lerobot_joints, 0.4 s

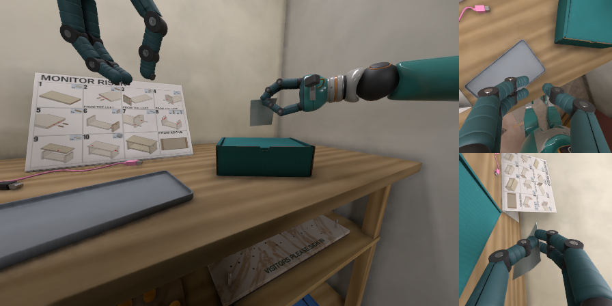R joints 70 71 -37 97 138 -24 -50, 649 -137 183, 52 85 -11, 20 0 98, 0, tips 0 -5 145, 12 7 146, -12 7 146. L joints 149 76 -95 125 -66 74 -17, 418 115 198, 17 -15 -97, -8 -99 13, 21, tips 0 20 145, 12 -19 147, -12 -19 146. Torso joints 380. Base. Head -3 13. Camera 188 -5 135, 97 -5 -23, -5 -100 0
{"right_j1.pos": 70.1, "right_j2.pos": 71.0, "right_j3.pos": -37.0, "right_j4.pos": 96.8, "right_j5.pos": 138.4, "right_j6.pos": -23.9, "right_j7.pos": -50.2, "right_grip.pos": 0, "right_thumb_x.pos": 0.0, "right_thumb_y.pos": -4.7, "right_thumb_z.pos": 145.2, "right_index_x.pos": 11.5, "right_index_y.pos": 6.8, "right_index_z.pos": 146.1, "right_middle_x.pos": -11.5, "right_middle_y.pos": 7.4, "right_middle_z.pos": 146.2, "left_j1.pos": 149.4, "left_j2.pos": 76.0, "left_j3.pos": -94.5, "left_j4.pos": 124.8, "left_j5.pos": -65.6, "left_j6.pos": 74.2, "left_j7.pos": -16.6, "left_grip.pos": 17, "left_thumb_x.pos": 0.0, "left_thumb_y.pos": 19.9, "left_thumb_z.pos": 145.4, "left_index_x.pos": 11.5, "left_index_y.pos": -18.6, "left_index_z.pos": 146.8, "left_middle_x.pos": -11.5, "left_middle_y.pos": -18.6, "left_middle_z.pos": 146.5, "t1.pos": 380.3, "forward.pos": 0.0, "left.pos": 0.0, "turn_left.pos": 0.0, "pan.pos": -2.7, "tilt.pos": 13.1}

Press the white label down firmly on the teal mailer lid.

{"right_j1.pos": 70.1, "right_j2.pos": 71.0, "right_j3.pos": -37.0, "right_j4.pos": 96.7, "right_j5.pos": 138.4, "right_j6.pos": -23.9, "right_j7.pos": -50.2, "right_grip.pos": 0, "right_thumb_x.pos": 0.0, "right_thumb_y.pos": -1.9, "right_thumb_z.pos": 143.9, "right_index_x.pos": 11.5, "right_index_y.pos": 5.0, "right_index_z.pos": 145.2, "right_middle_x.pos": -11.5, "right_middle_y.pos": 6.2, "right_middle_z.pos": 145.4, "left_j1.pos": 149.4, "left_j2.pos": 76.0, "left_j3.pos": -94.5, "left_j4.pos": 124.9, "left_j5.pos": -65.7, "left_j6.pos": 74.2, "left_j7.pos": -16.6, "left_grip.pos": 17, "left_thumb_x.pos": 0.0, "left_thumb_y.pos": 19.2, "left_thumb_z.pos": 145.2, "left_index_x.pos": 11.5, "left_index_y.pos": -19.1, "left_index_z.pos": 146.9, "left_middle_x.pos": -11.5, "left_middle_y.pos": -19.0, "left_middle_z.pos": 146.6, "t1.pos": 380.3, "forward.pos": -0.4, "left.pos": -2.6, "turn_left.pos": -1.3, "pan.pos": -2.7, "tilt.pos": 13.1}
